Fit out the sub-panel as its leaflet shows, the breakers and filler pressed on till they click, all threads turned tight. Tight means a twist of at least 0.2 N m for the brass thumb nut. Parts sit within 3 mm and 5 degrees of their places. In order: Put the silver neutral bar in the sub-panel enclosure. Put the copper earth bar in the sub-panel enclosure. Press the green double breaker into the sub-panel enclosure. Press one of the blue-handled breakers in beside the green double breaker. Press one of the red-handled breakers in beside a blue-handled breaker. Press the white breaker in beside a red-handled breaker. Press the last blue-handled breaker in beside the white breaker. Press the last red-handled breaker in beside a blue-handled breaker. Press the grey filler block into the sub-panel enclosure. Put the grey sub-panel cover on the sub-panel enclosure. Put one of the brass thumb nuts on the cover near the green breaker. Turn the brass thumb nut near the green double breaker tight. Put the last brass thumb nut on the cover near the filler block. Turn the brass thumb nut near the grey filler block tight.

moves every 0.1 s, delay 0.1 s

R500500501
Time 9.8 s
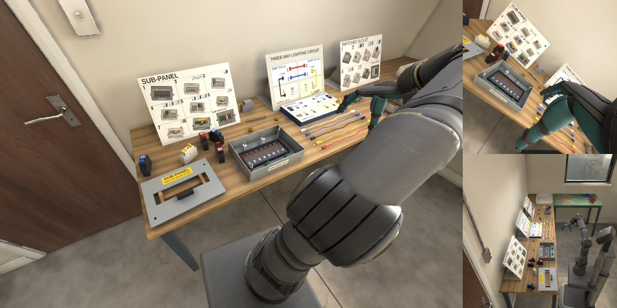C547 R577563338500600500467500595081t513490603i518589604m503590605e530546272

R500498501
R500492501e500492500
R500484501e500483500
R500475501e500475500
R500468501e501472501
R500467501e502472502
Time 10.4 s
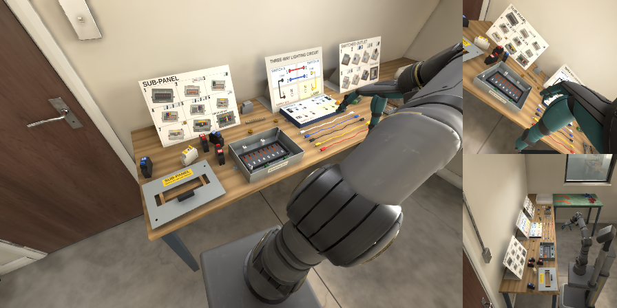C547 R577562338500600500467500595081t513490603i518589604m503590605e531545272

R500469501e501473501
R500471501e501473501
R500473501e500473500
R500473501e500473500
R500473501e500473500
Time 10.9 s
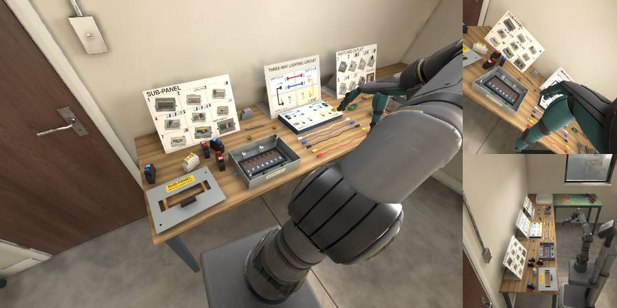C547 R577561338500600500467500595081t513490603i518589604m503590605e531545273

R500474501e499473499
R500478501e498473498
R500486501e498479498
hold
hold
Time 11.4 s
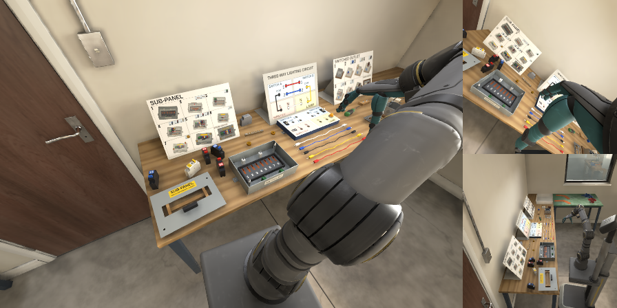C547 R577562338500600500467500595081t513490603i518589604m503590605e531546272

hold
hold
B500498501
B502489506
B505475514
B507460522
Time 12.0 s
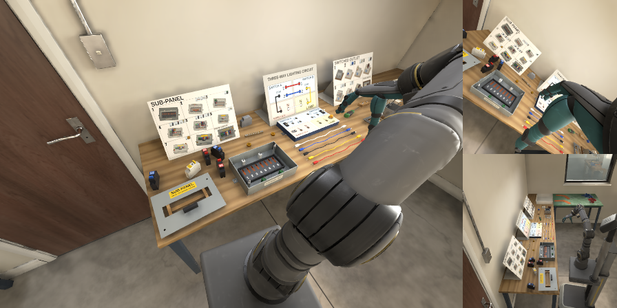C547 R577563338500600500467500595081t513490603i518589604m503590605e532546273

B509449528
B511444531
B511445531
B509451528
B507462522
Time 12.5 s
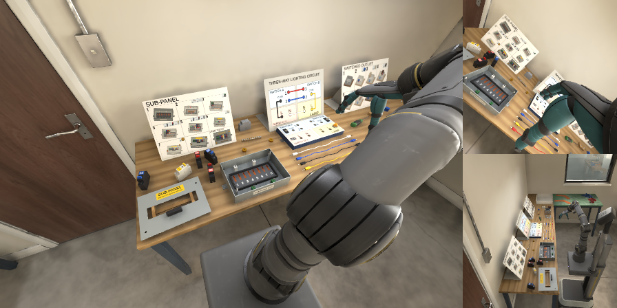C547 R577563338500600500467500595081t513490603i518589604m503590605e530546272

B504477513
hold
hold
hold
hold
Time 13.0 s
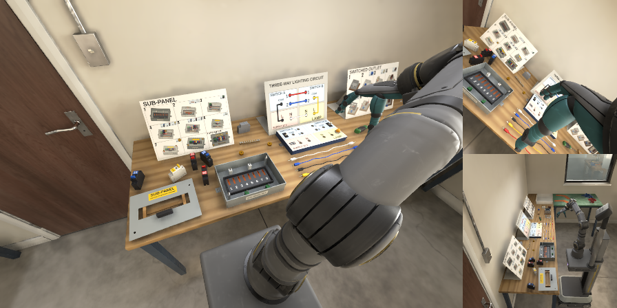C547 R577563338500600500467500595081t513490603i518589604m503590605e530546272

hold
hold
hold
R495506509t500504501i500496501m500496500
R490513519499500500500t500510501i500490501m500490500
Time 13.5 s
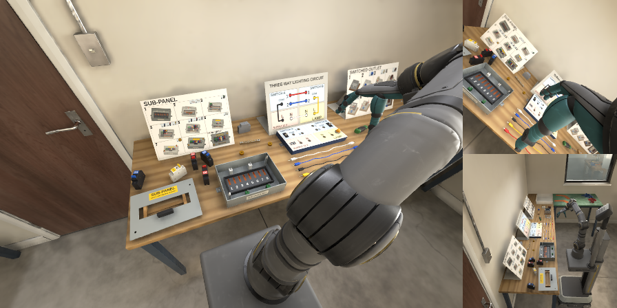C547 R577563338500600500467500595081t513490603i518589604m503590605e530546272

R482524533t500511501i500488501m500488500
R476532544498501499500t500513500i500488500m500488500
R471537551t500511500i500489500m500488500
R469538553498501499500t500511500i500489500m500488500
R469539553t500513500i500489500m500488500
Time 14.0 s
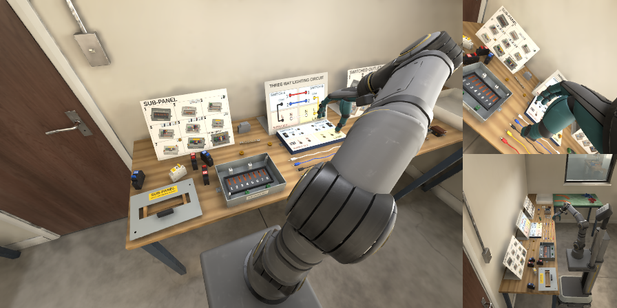C547 R570572351501600498468502595056t513505605i518573606m503574605e530546273

R469539553t500512500i500489500m500488500
R469540554499501499500t500510500i500494500m500490500
R469540554t500503500i500494500m500495500
R469539554498501499500t500503500i500496500m500496500
R469539554t500503499i500496499m500498499
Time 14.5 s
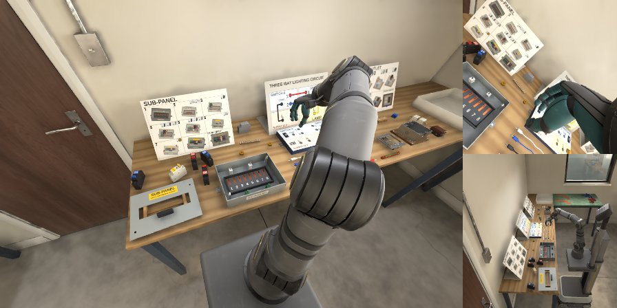C547 R556590375502600496469505595026t513519605i518559606m503558605e533546281

R469539554t501515496i500490497m500494498
R469540554499500500500t500503499i500497499m500499499
R470540554499501499500t501509498i500494499m500497500
R470540554498501499500t499494502i500505502m500502501
R470540554m500502501
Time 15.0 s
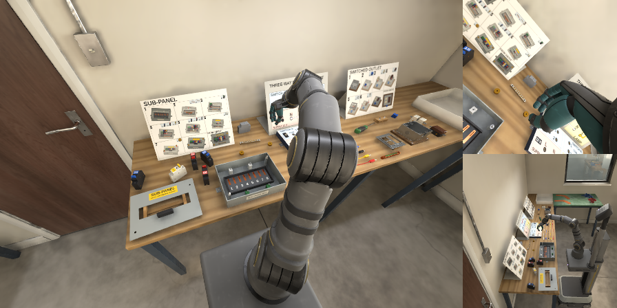C547 R544606396502600493470508595011t513529603i518551604m503554604e536551297

R469540554499501500500i500505501
R470540554499501500500
R470539553
R473538549499500499500
R476537544
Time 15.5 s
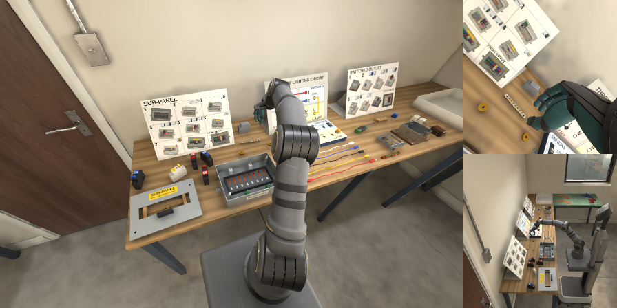C547 R531622417502599490471510595021t512522605i518556605m503556605e535565318

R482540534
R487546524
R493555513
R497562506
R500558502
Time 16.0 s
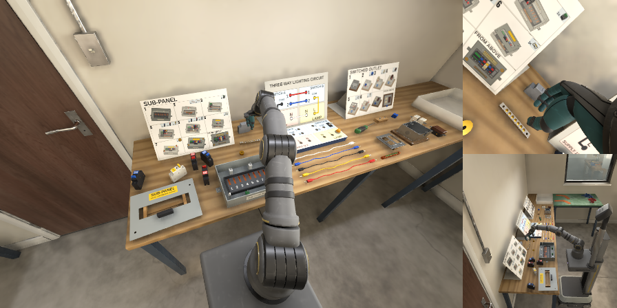C547 R525638429503599489470511595021t512522605i518556605m503556605e532583331

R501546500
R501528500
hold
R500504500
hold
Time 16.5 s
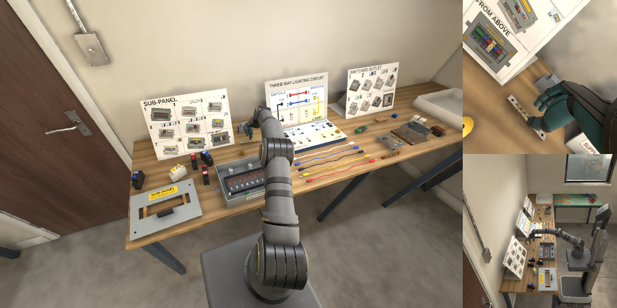C547 R525656429503599490471511595021t512522605i518556605m503556605e532588334

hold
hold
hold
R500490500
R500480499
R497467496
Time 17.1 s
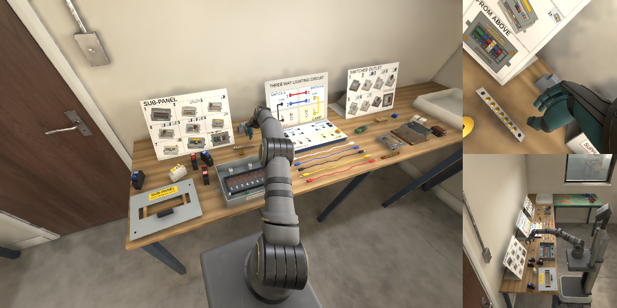C547 R525656429503599490471511595021t512522605i518556605m503556605e532588334

R493461491500501500500
R485469481
R478484472
R478507471
R483526477
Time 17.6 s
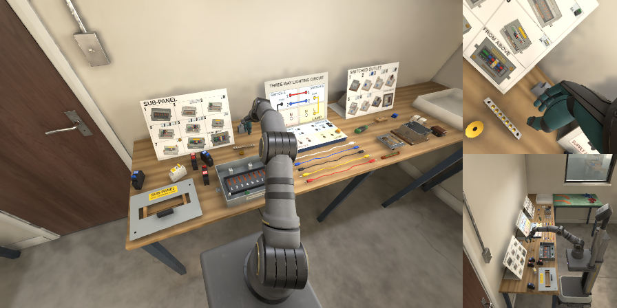C547 R521644424503599490471510595021t512522605i518556605m503556605e530577328

R491534487
R496533494
R499522498
hold
hold
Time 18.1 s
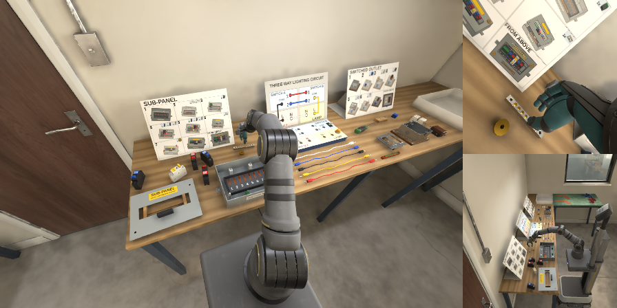C547 R516655418503599490471511595021t512522605i518556605m503556605e529575327

hold
hold
R500504500
R500510500
R500519500
R500525500
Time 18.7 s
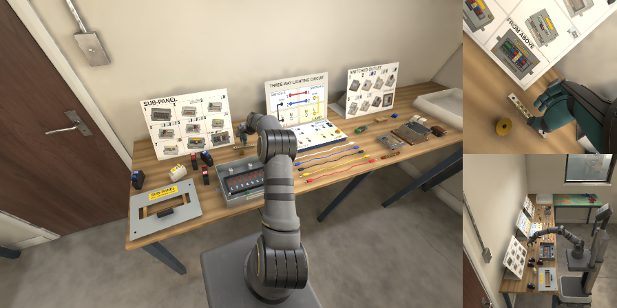C547 R516657418503599490471511595021t512522605i518556605m503556605e529575327

R500525501
R500520501
R500512500
hold
hold
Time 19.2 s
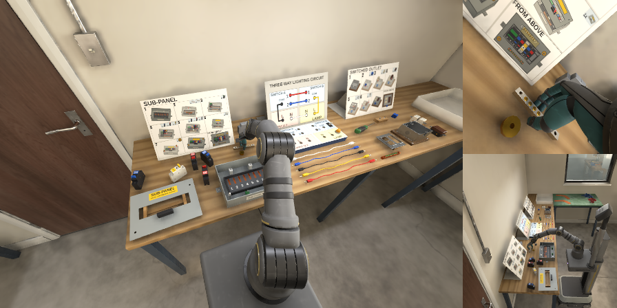C547 R516666418503599490471511595021t512522605i518556605m503556605e529580330

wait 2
R501500500500499500500t500506500i500495500m500495500
hold
Rt500506500i500495500m500495500
Rt500505500i500494500m500495500
Rt500505500i500494500m500495500
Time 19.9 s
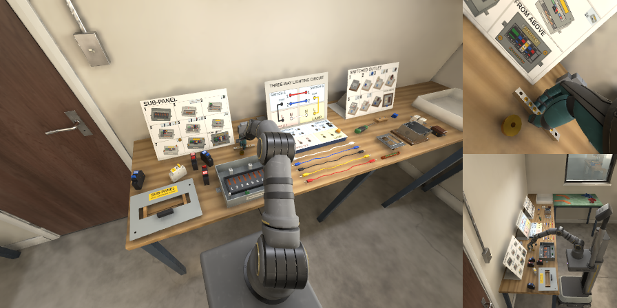C547 R516666418503599490470511595012t512528605i518552605m503551605e530580330

Rt500500499i500500499m500497500
R500500500t501509497i500495498m500498499
Rt502517493i499491496m500497497
Rt503523491i499487495m500495497
Rt502521492m500494497
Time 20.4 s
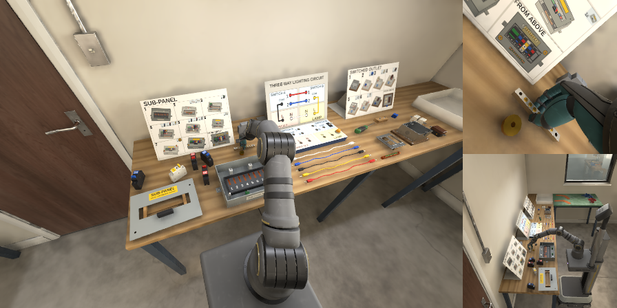C547 R516666418503599490470511595008t512529604i518550605m503549605e530580330

Ri499487495
Rt502519493m501493497
hold
hold
Rt504519493i500488496
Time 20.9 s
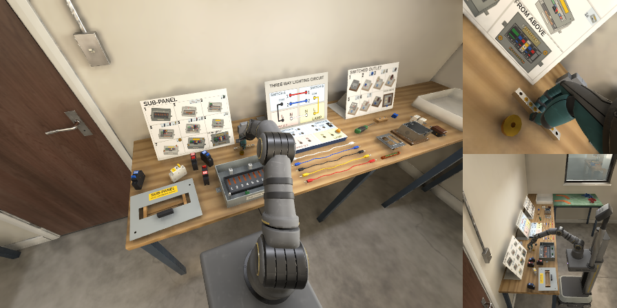C547 R516666418503599490470511595007t512530604i517550605m504550605e530580330

hold
Rt505518493
hold
Rt503518492
hold
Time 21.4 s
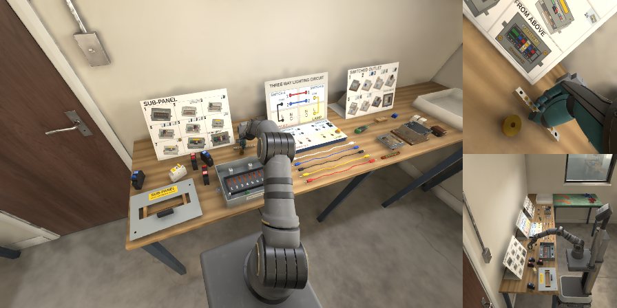C547 R516666418503599490470511595007t514530604i518550606m504549605e530580330

hold
hold
hold
R500488500
R500475500
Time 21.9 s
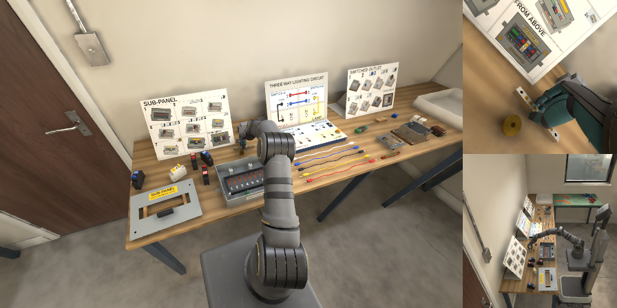C547 R516666418503599490470511595007t514531604i518550606m504549605e530580330

R500455500
R500442500500501500500
R500436499500504500500
R500440496500510500500
R499457491499522500500
